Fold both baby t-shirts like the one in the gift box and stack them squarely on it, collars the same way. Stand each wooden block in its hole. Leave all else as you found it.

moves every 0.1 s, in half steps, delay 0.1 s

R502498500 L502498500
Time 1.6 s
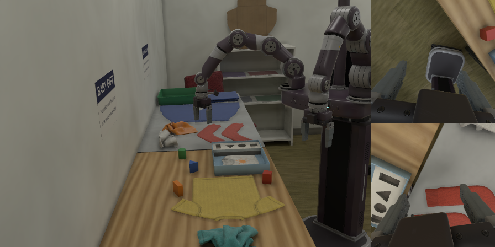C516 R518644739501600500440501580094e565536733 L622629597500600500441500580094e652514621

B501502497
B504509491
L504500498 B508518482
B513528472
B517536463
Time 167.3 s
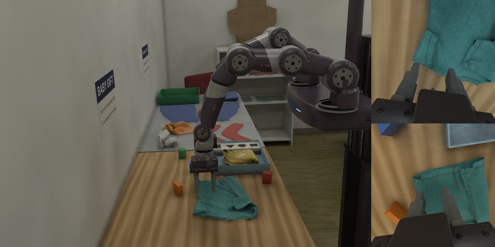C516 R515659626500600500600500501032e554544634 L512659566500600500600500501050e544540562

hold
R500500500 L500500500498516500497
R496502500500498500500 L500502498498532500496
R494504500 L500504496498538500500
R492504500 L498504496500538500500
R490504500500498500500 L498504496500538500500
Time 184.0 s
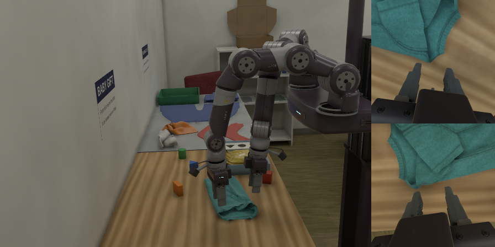C516 R556662566490599502488497599042e580542588 L524664551506600503522502403043e546541551

R500502486e508516506
Re514512522
Re516514526
Re516516524
Re516518526
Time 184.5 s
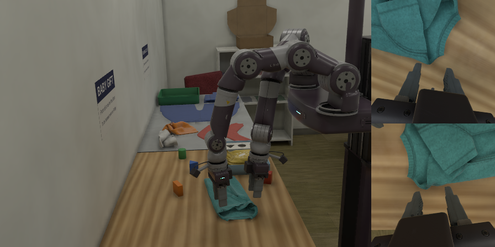C516 R556663564490599502485497599042e583546592 L524663551506600503523502403043e547541551

R502498500e516520526
R500504482500490500500 L502504502
R495514458502476500500 L502510504504500500500
R495514458504478500500 L502508502
R500506480502490500500
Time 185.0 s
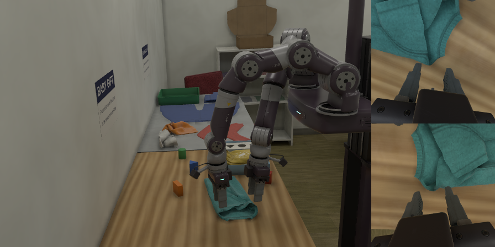C516 R555665557490599503474495596042e585553592 L524665552507600504523502403043e549544551

L502498502
R502502496500490500500 L504502504
R500510486502476500500 L502508504
R498516484502476500500 L502516502
R498518490 L502522500
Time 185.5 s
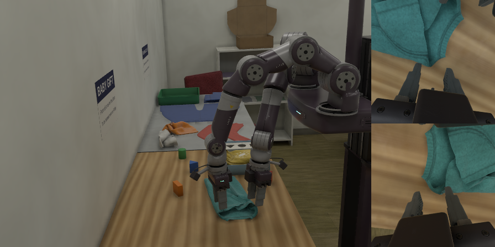C516 R554667554490599503461494592042e585557590 L524667552507600504523503403043e553548551

R502518498 L502524500
R502516502500500502500 L502526502502500500500
R502512504 L502524502
R502510502 L502520502
R502506500 L502512502
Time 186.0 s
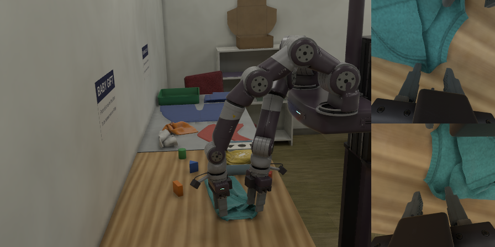C516 R554672554490599503460493591042e585561589 L524674552507600505523503403043e556557551

hold
L502500502
hold
hold
hold
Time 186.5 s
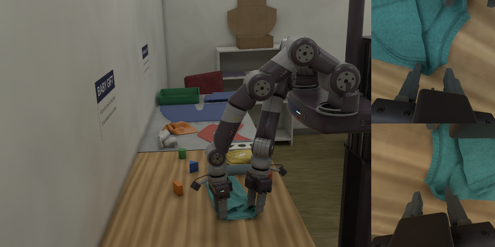C516 R554672554490599503460493591042e585561589 L524675552507600505523503403043e557558551

hold
R502500502
R502508502 L502502502500496500500
R500518502 L502508502498492500500
R500526502 L504514502498490500500
R502528502 L504516502498490500500
R502524502 L502512502500490500500
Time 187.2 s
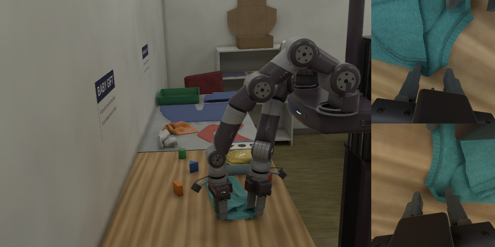C516 R554677554490599503460493591042e585567589 L525678552507600505528503404043e557561551

R502518502 L502508502500492500500
hold
L504500502
hold
R502502502500500500493 L502500502500500498494
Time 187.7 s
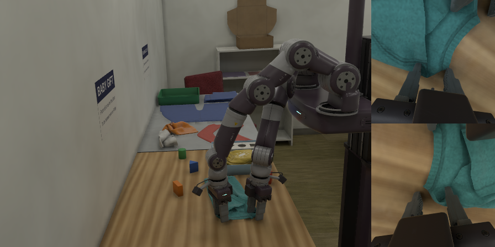C516 R554680554490599503460493591043e585569589 L525679552507600505533502406043e557562551

hold
hold
R502502504
R500502504498500500494 L500498502498500502494
R500502504 L500498504
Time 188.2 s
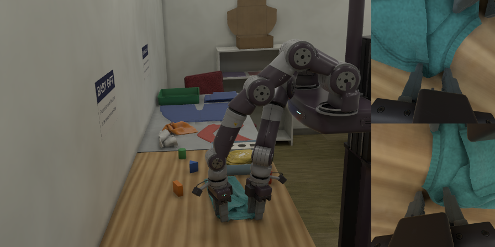C516 R554680554489599504460493591030e585569589 L525679552507600505533502406031e557563551

R500502506498500500495 L500498506500500500494
R500502508 L500498506
R500502508500500500494 L500498506500500500494
R500502510 L498498508
R500502510500500500494 L498498508500500500494
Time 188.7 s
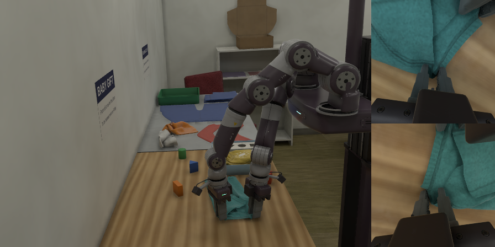C516 R554679555489599503460493592019e584568590 L524679553507600505533502406019e557563552

R498502512 L498498508
R498504512500500500493 L498500510500500500493
R498504514500500500493 L498500512500500500493
R500504512 L498498510
hold
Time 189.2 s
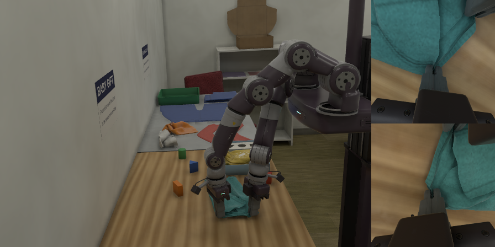C516 R553679557489599503460493592004e584567590 L524679555507600505533502406005e557563553

R502504508
L502500502
hold
hold
R504500502498502498500 L502494498
